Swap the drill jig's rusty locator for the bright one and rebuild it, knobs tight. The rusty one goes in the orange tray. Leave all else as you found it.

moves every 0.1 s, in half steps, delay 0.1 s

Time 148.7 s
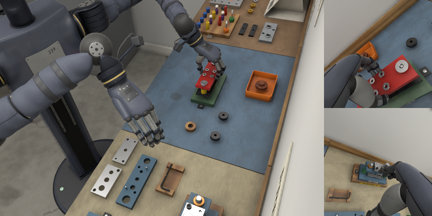C548 R471651371500600500568500427096t515488623i521606624m504606625r487607622l472604602e384626354 L524707474501600500409501542050t514485625i523421625m506421626r490457556l478458551e470650560

Lt500502500i500498500m500498500
Lt500503500i500497500m500497500
L498500502t500504500i500497500m500497500
Lt501510499i500490499m500490499r500502504l500501504
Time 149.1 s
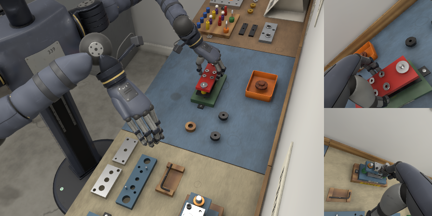C548 R471651371500600500568500427096t515488623i521606624m504606625r487607622l472604602e384626354 L523707474501600500409501542055t514488625i523418626m506418626r490457556l478458551e470650560

Lt501506500i500492500m500492500l500501503
L500500500i500497500m500497500r500502507l501502506
Lt500499500i500503500m500503500r500500504l500501503
L502500500r500500504l500500503
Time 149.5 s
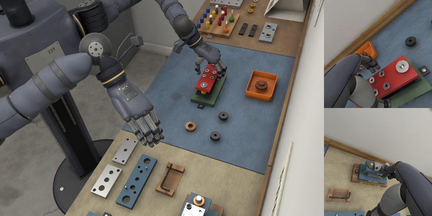C548 R470651371500600500568500427096t515488623i521606624m504606625r487607622l472604602e384626354 L523707475501600500409501542071t515495625i523409625m506409626r490459560l478460554e470650560

Lr500500502l500500502
Lr500500502
Lr500500502
Ll501500501
L500490498t500492500i500506500m500508500r500501501l501501502
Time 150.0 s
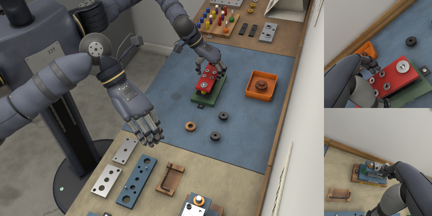C548 R470651371500600500568500427096t515488623i521606624m504606625r487607622l472604602e384626354 L524707475501600500409501542066t515494624i523413625m506413625r490459565l478460558e470650560

L500472498t500489500m500510500
L503460488500496500500t500495500i500505500m500505500l500500501
L505454470500492500500t500496500i500505500m500504500
L511462448500486500500t500501500i500501500m500501500
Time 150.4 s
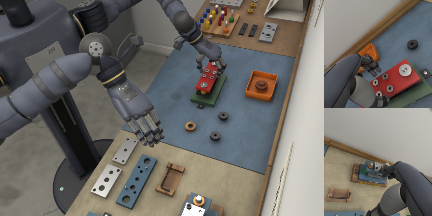C548 R470651371500600500568500427096t515488623i521606624m504606625r487607622l472604602e384626354 L524702474501600500409501541051t515486624i523418625m506421626r490460566l479461560e471650559

L518476425500478500500t501490499i500505500m500506499r500500499l500500499
L522492411500474500500t500498500i500503500m500501500r500500501
L521508407500474502500t500490499i500506500m500506499r500500499
L518524411500474502500t499503500i500501500m500498500r500500501e564476391
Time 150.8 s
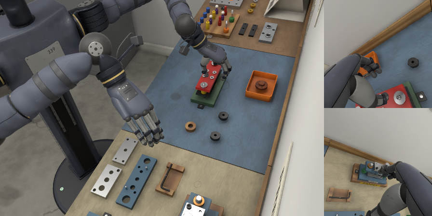C548 R470651371500600500568500427096t515488623i521606624m504606625r487607622l472604602e384626354 L528697459501600500404501527042t516481624i523423625m506425625r490460566l479461559e485645545

L518538417500474500500i500499500l500500501e554482391
L518550429500478498500e539490406
L513566445500484500500
L508562462500490500500
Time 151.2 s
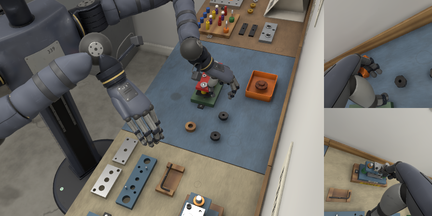C548 R470651371500600500568500427096t515488623i521606624m504606625r487607622l472604602e384626354 L532705440500600500400500508044t515483624i523423625m506423625r490460566l478461560e497641522

L503550482500494500500
L502532494
L500512500498500498500
hold
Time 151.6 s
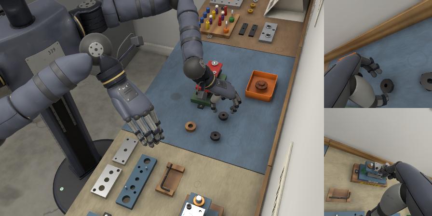C548 R471651371500600500568500427096t515488623i521606624m504606625r487607622l472604602e384627354 L533717435500600500400500502045t515483624i523423625m506423625r490460567l478461560e500645513

hold
hold
L498518498
L498536498t500496500i500504500m500504500
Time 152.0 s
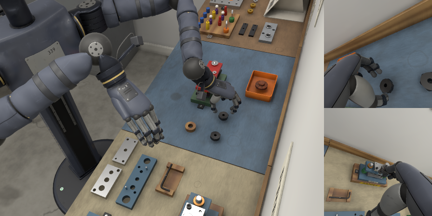C548 R470651371500600500568500427096t515488623i521606624m504606625r487607622l472604602e384627354 L533716435500600500400500503045t515483624i523423625m506423625r490460566l478461560e500645513

L500536500t500495500i500505500
L500526500m500505500
L498514500t500496500i500505500m500504500
Lt500497500i500505500m500504500
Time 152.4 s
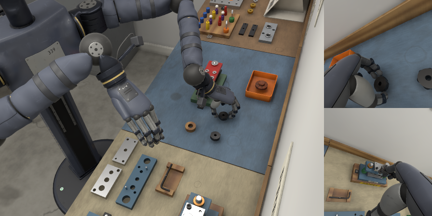C548 R471651371500600500568500427096t515488623i521606624m504606625r487607622l472604602e384627354 L533723435500600500400500503037t515479624i523427625m506427625r490460567l478461560e500647511

Lt500497500m500504500
Lt501493499i500503499m500503499r500500499l501500499
Lt503477493i499510497m500509496r500500497l501500497
L500500500t504463486i498517494m500516493
